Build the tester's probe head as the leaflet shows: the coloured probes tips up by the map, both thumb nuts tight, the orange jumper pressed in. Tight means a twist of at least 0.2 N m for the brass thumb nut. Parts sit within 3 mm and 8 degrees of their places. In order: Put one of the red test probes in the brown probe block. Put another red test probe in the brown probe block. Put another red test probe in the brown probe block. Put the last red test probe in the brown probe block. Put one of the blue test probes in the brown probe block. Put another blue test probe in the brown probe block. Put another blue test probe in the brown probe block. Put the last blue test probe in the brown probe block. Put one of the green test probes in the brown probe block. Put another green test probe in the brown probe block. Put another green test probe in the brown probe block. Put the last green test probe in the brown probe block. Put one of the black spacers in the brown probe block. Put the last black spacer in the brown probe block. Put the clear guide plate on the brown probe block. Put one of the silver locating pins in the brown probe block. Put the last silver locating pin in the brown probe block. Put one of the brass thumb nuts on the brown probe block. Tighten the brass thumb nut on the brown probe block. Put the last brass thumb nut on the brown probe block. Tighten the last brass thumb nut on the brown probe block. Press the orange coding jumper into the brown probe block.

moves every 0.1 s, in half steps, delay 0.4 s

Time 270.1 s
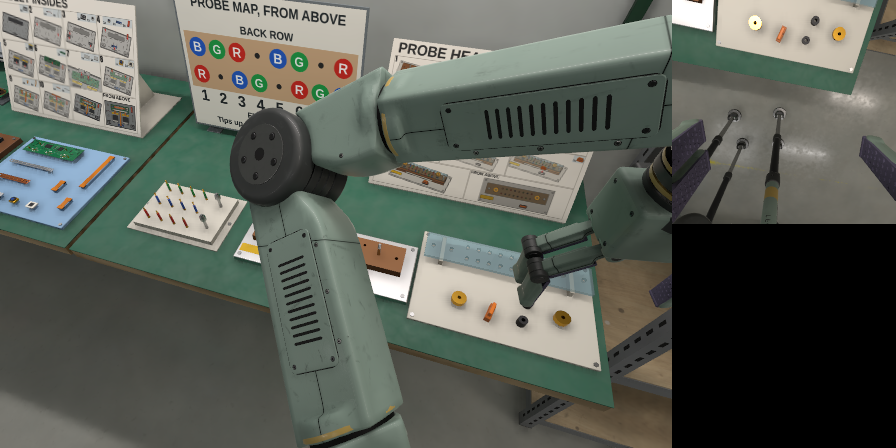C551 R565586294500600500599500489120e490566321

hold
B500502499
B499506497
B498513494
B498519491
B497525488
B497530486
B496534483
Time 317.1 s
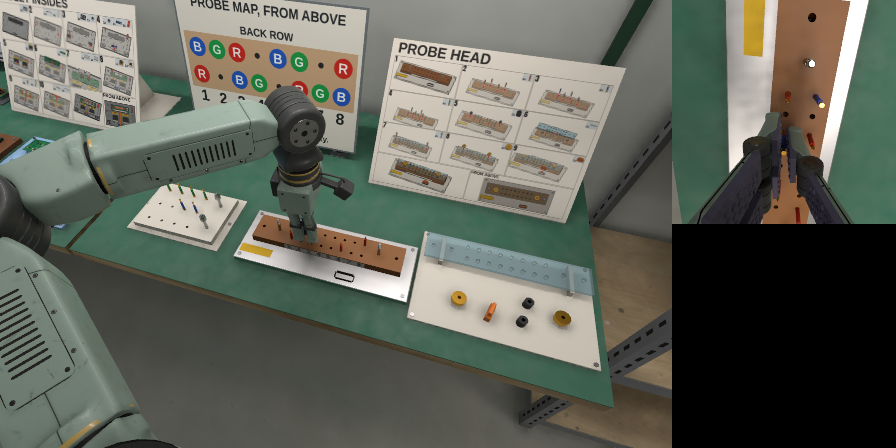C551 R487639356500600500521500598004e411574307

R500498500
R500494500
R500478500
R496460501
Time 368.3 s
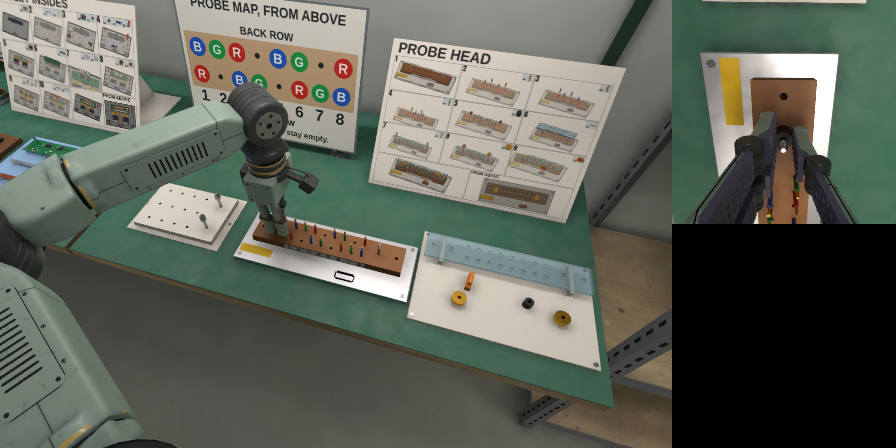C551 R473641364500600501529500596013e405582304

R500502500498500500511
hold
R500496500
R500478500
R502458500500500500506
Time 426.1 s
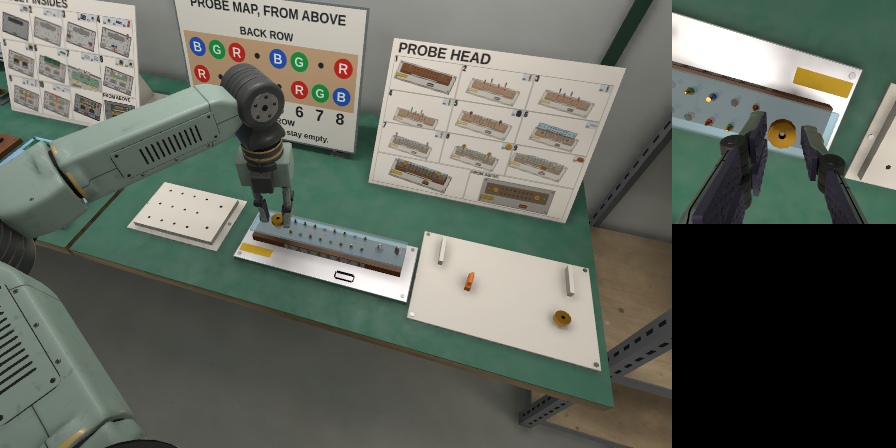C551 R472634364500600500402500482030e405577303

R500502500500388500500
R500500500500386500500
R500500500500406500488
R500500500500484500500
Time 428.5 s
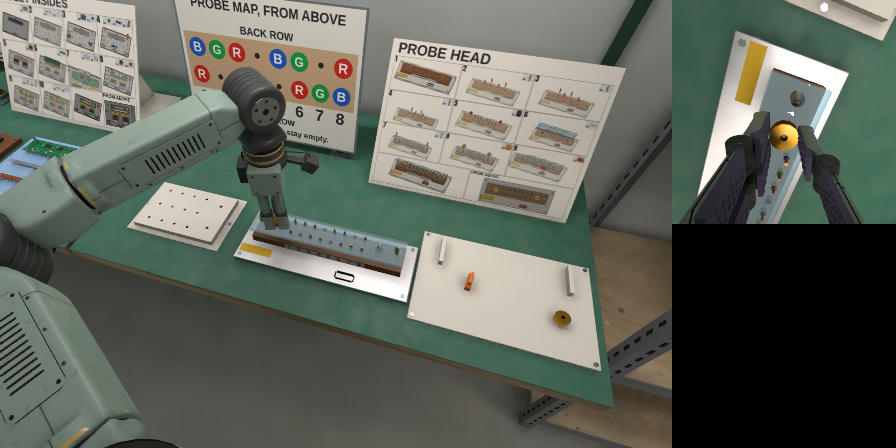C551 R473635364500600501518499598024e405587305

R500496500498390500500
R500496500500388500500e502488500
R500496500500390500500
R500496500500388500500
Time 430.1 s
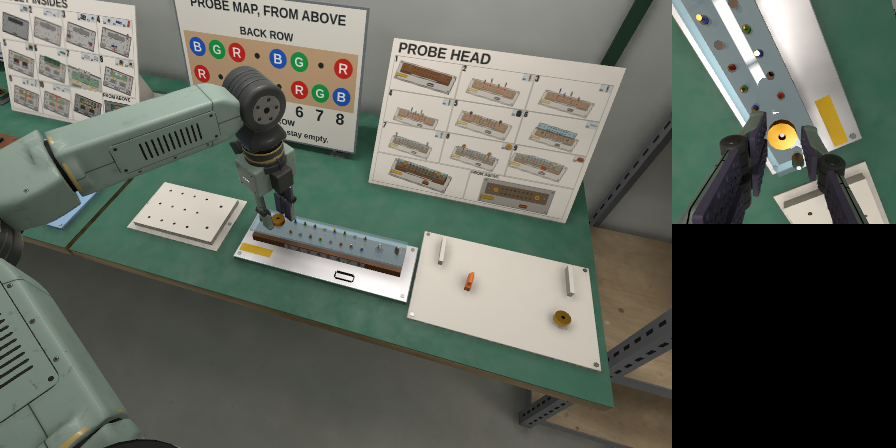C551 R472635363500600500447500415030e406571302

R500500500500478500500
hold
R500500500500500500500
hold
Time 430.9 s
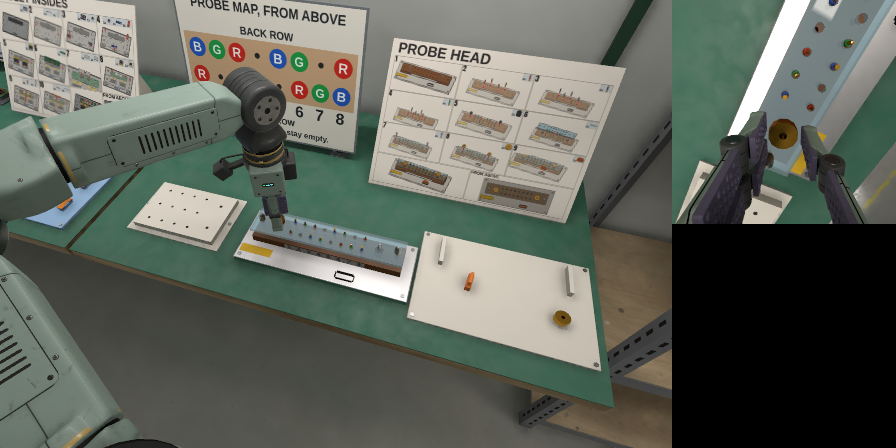C551 R472635363500600500516500401030e408566301

R500502500500610500500e491536508
R500500498500612500500
R500500498500610500500
R500500498498612500493
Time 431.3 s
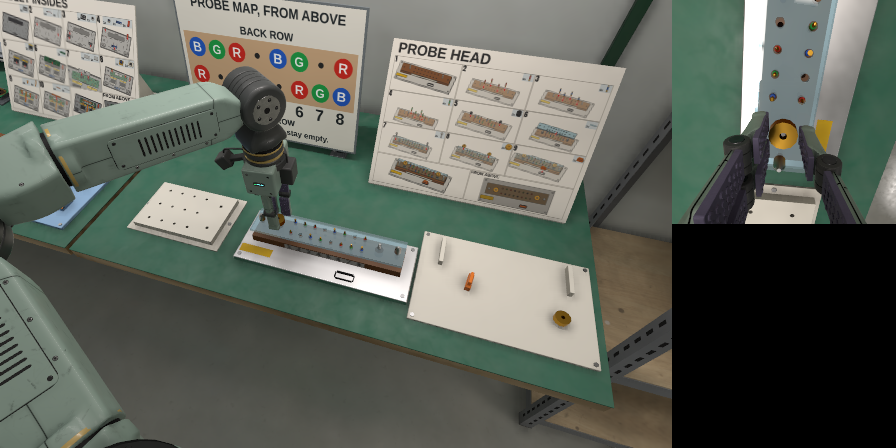C551 R472635364500600500462500407024e407570302

R500500498498614500504
R499500496500612500500
R499500496500608500500
R497500496498608502500
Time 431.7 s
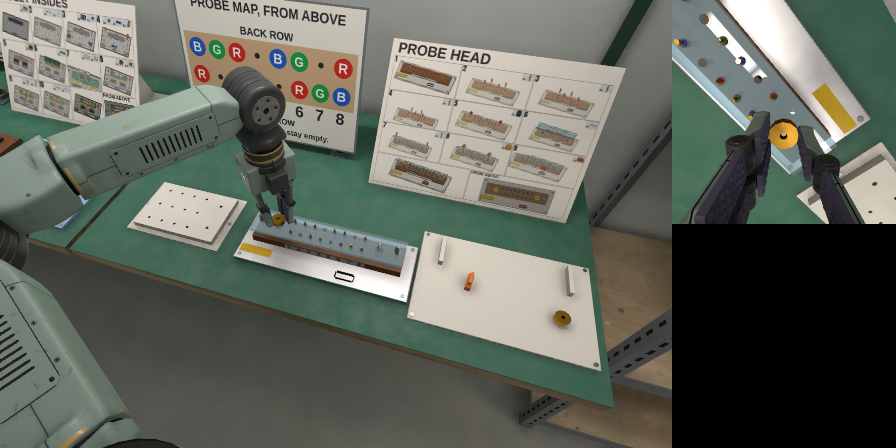C551 R473635364500600500406500466023e405576303

R497500496498612502500
R497500496498610500500
R497500496498610500500
R497500496500610502500
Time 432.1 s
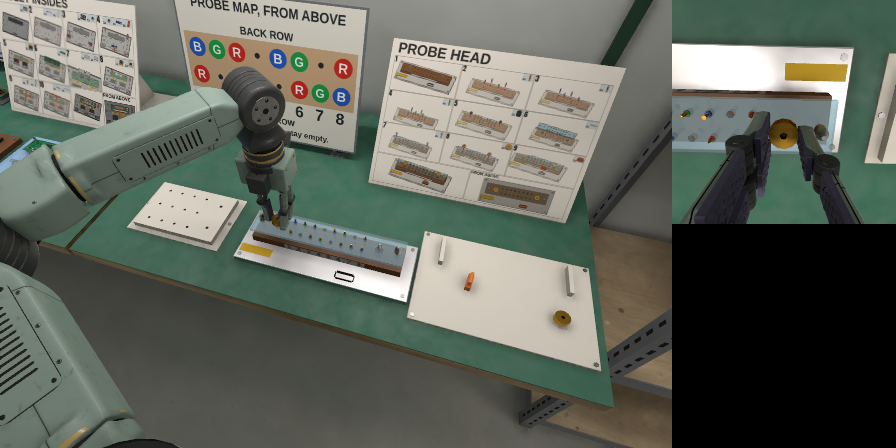C551 R473635364500600501412500547023e405581304

R495500497500612502500
R496500499498612502500e501524506
R496500499498596502514
R496500499500518500506
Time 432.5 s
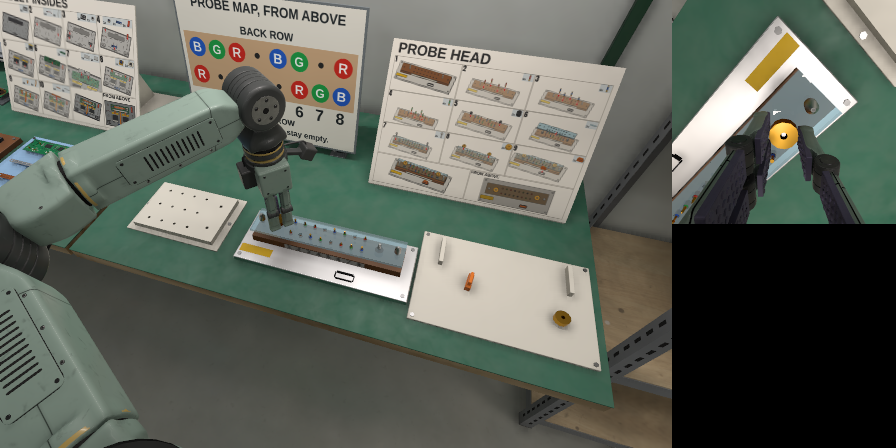C551 R473635364501600501476500597023e405584305

R498500498500436500500
R500498500498396500500
R502496500498388500500
R500494500500386500500
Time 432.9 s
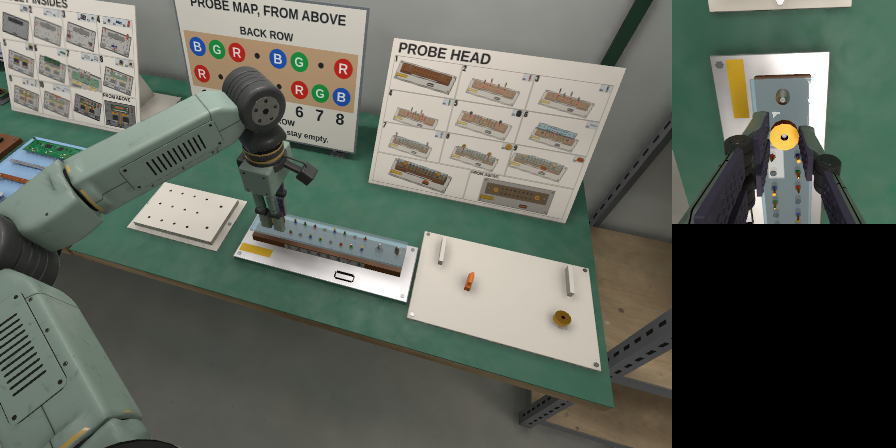C551 R472635363500600501530499595030e404588305

R500494500500388500500
R500496500500388500500
R500500500500390500500
R500500500500388500500
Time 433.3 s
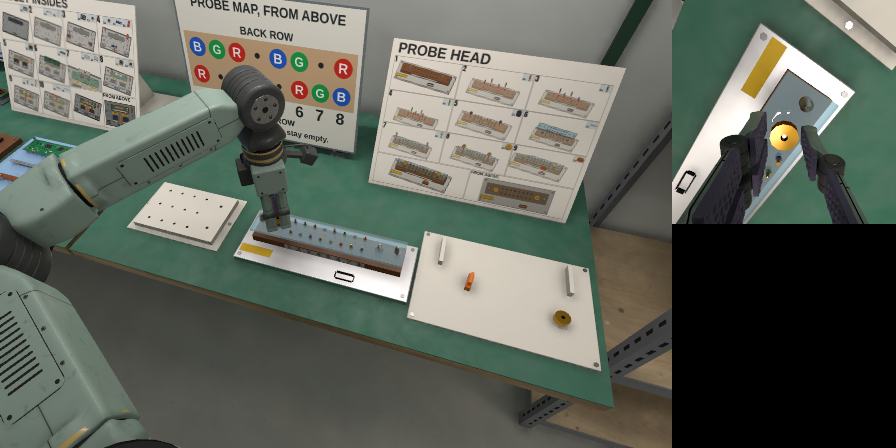C551 R472634363500600500452500588030e405584305

R500500500500390500500
R500500500500388500500
R500502500500390500500e501484496
R500504500500392500500
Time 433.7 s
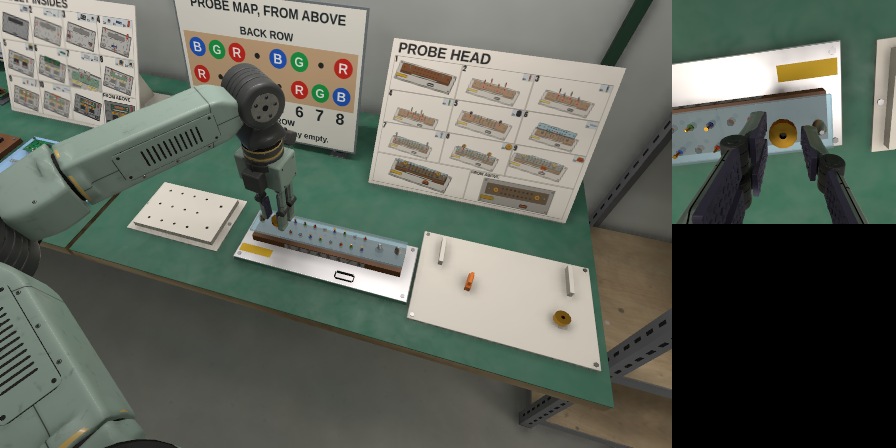C551 R472634363500600500403500524030e405579304

R500506500500388500500
R500504500500386500500
R500502500500388500500
R500500500500388500500
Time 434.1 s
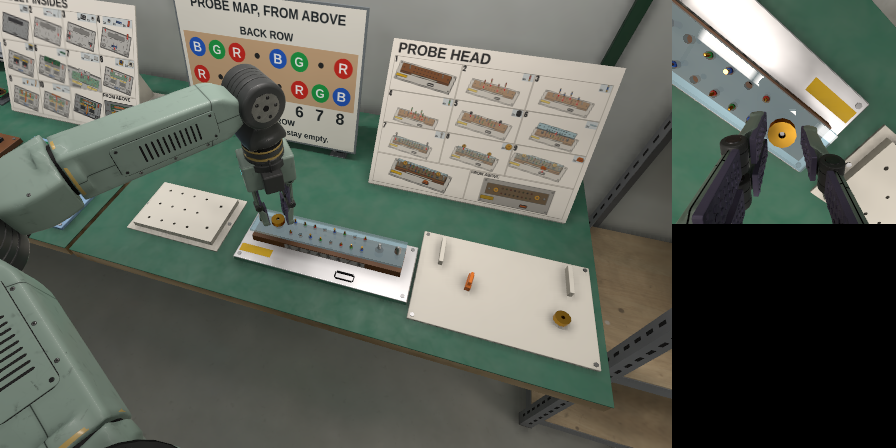C551 R472634363500600500417500444030e406574303

R500500500500406500488
R500500500500482500500
R500500500500564500500e490524502
R500500500500604500500
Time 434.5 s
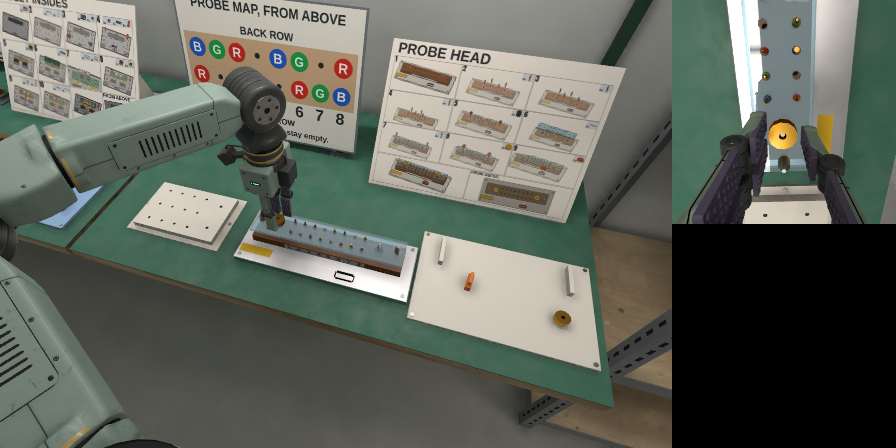C551 R472635363500600500487500401030e407568301

R500500500500610500500
R500500498500610500500
R500500498500610500500
R500500498500612500493
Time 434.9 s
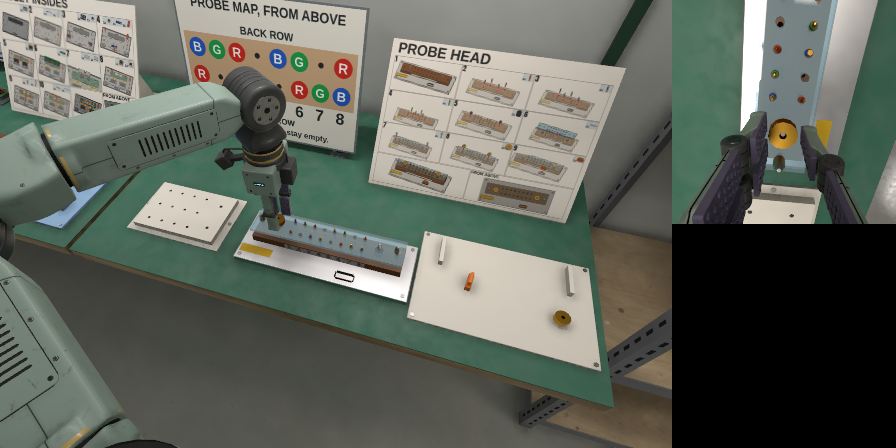C551 R472635364500600500462500408025e406571302

R499500496498610500504
R499500496498612500500
R497500496500612500500
R497500496500612502500
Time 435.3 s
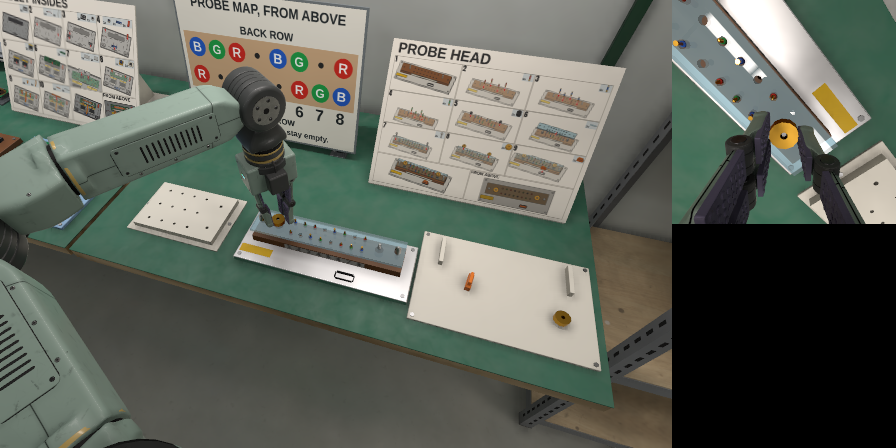C551 R473635364500600501406500466024e405576303

R497500496498612502500
R497500496498612502500e499526506
R497500496498610502500
R495500497498612500500
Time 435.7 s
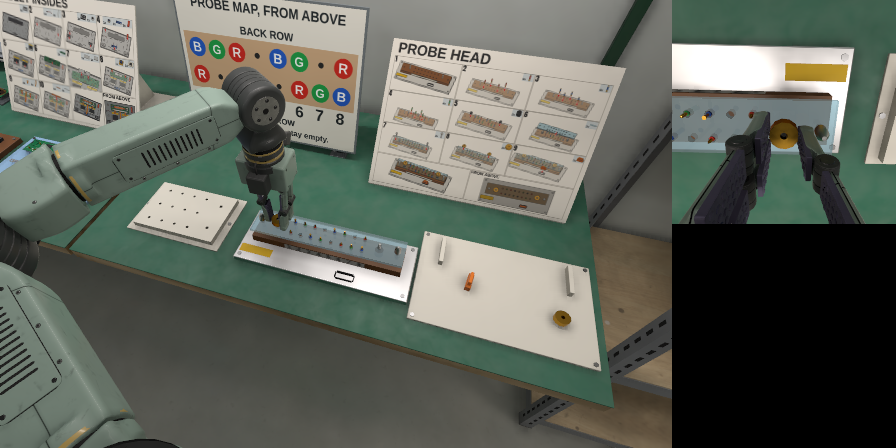C551 R473635364500600501412500547023e405580304

R495500497498610500500
R496500499500612502500
R496500499500598502514
R496500499498518502506
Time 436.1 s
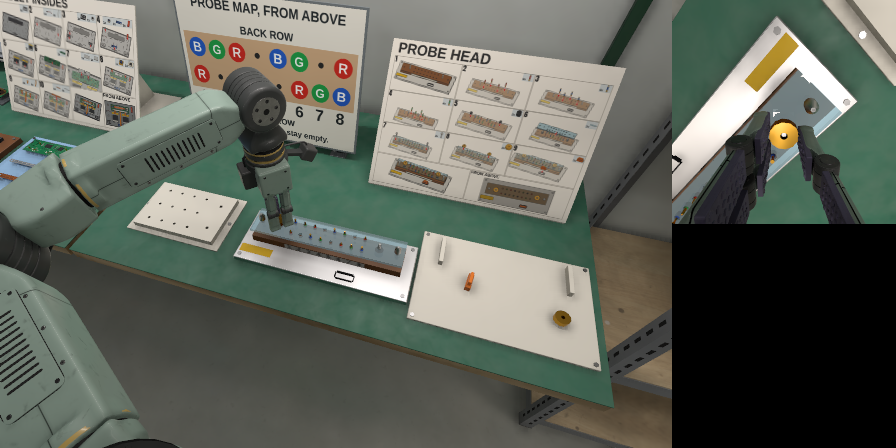C551 R473635364501600501476500597024e405585305

R500500500500480500500
hold
hold
hold
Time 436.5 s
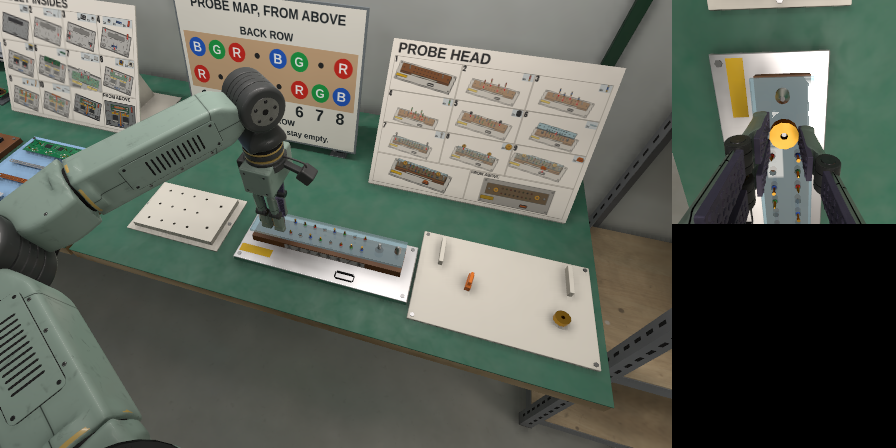C551 R472635363500600500529500596029e404587305

hold
R498500500
R496498501498494500500
R498498500498458500500
R500498500500418500500
R500496500500400502500
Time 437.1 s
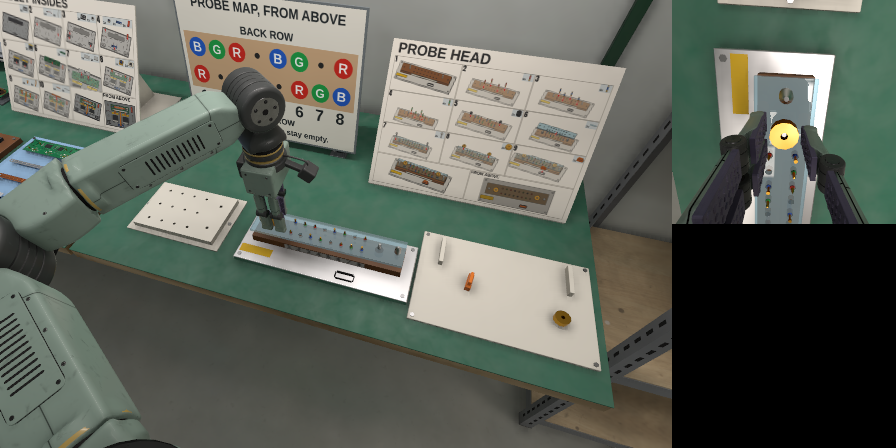C551 R473635364501600501525499597030e404587305

R500496500500398500500
R500496500500398500500
R500496498500396500500
R500498500500396500500
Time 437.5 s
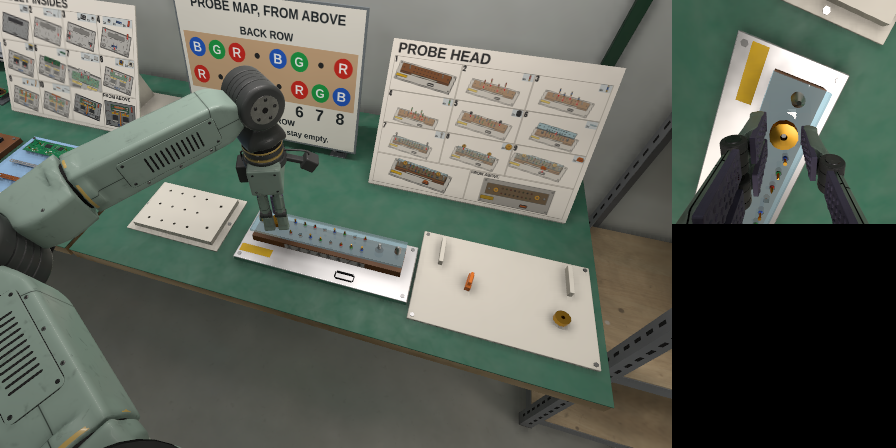C551 R472634364500600500475500597030e405584305

R500500500500396500500
R500500500500398500500e502488498
R500500500500398500500
R500504500500400498500
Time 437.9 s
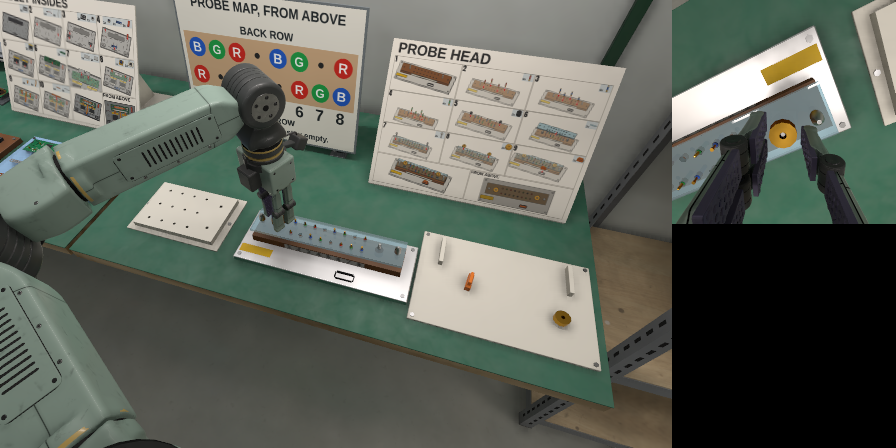C551 R472634364500600500414500552030e405579304

R500508500500406500470
R500506500500446500500
R502502500500488500500
R498500498500514500500
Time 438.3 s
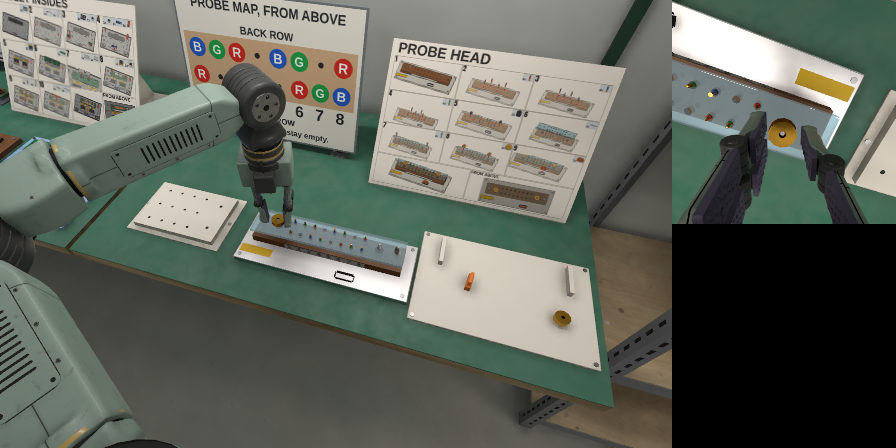C551 R472634364500600500403500477030e405576303

R498500498500526500500
R498500498500536500500
R498500500500542500500
R498500500500534500500
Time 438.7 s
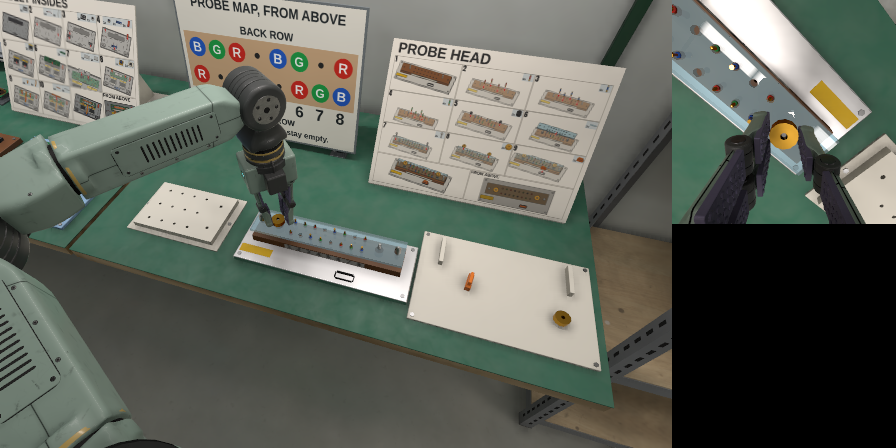C551 R473635364500600500409500458024e406575303

R500500500500522502500
R500500500500516502500
R500500500500516500500
R500500500500516500500
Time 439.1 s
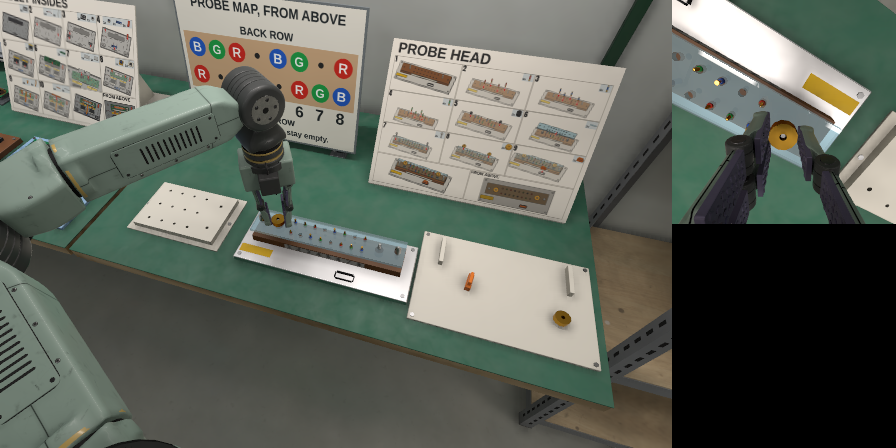C551 R473635364501600500401500483024e405577303

R500500500500518500500
R500500498500528500500
R500500498500540500500
R500500498500544500500
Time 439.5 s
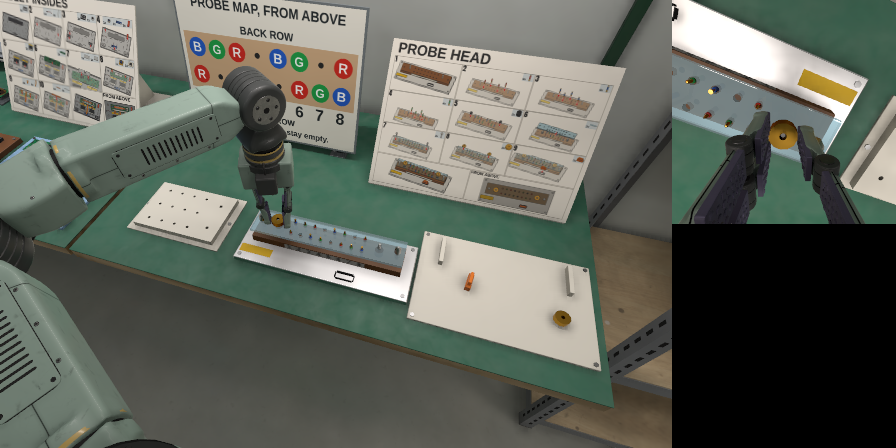C551 R473635364500600500400500494023e405577303

R500500498498546500500
R498500498498546500500
R498500498498544500500
R500500500500494500500
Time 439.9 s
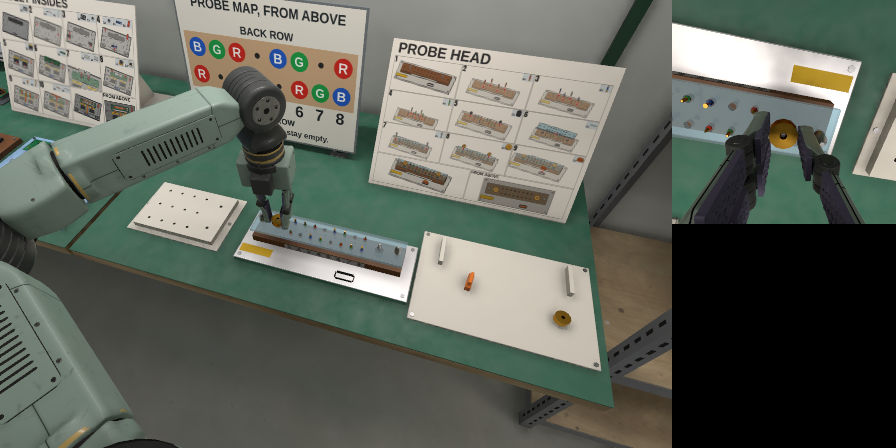C551 R473635364500600501402500520024e405578304

hold
hold
hold
hold
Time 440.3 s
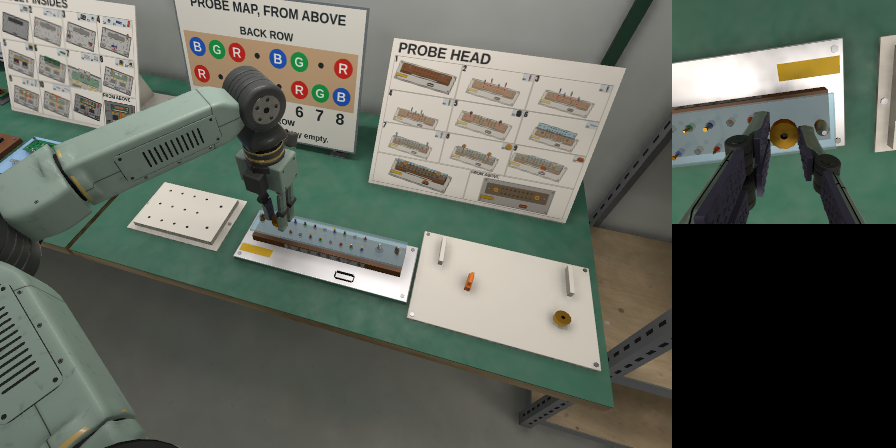C551 R473635364500600500407500537024e405579304

R500498500500498500515
R500498500500500500504
R500498500
R500496500
R502480500
